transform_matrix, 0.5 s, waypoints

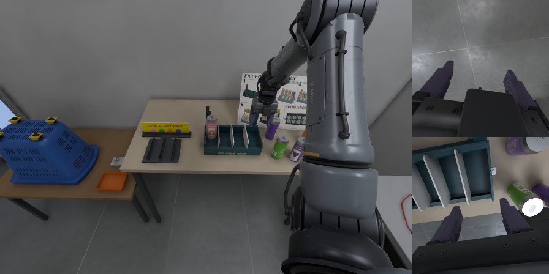R 169 -749 987, 0 0 -100, -94 -35 0, 68. L 584 153 746, 0 0 -100, 0 -100 0, 94. Base. Head -70 45. Camera 187 -77 1523, 24 -67 -71, -94 -34 0
right matrix: 0.347 -0.938 0.004 0.169 -0.938 -0.347 0.001 -0.749 0.000 -0.004 -1.000 0.987; gripper: 0.068
left matrix: 1.000 0.000 0.000 0.584 0.000 -1.000 -0.001 0.153 0.000 0.001 -1.000 0.746; gripper: 0.094
base: 0.000 0.000 0.000
head: -1.227 0.784

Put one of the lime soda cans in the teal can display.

right matrix: 0.653 -0.758 0.000 0.047 -0.758 -0.653 -0.001 -0.752 0.001 0.001 -1.000 0.964
left matrix: 1.000 0.000 0.000 0.584 0.000 -1.000 0.000 0.153 0.000 0.000 -1.000 0.746
